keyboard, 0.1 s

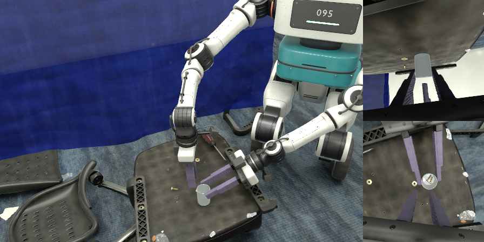R 0 831 807, 7 100 -2, -13 -1 -99, 32. L 48 862 793, -87 45 -19, 21 0 -98, 45. Camera 1220, -3 59 81, 100 4 0

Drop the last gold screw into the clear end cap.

R> a17 f8 w9 i1 j3 L> x3
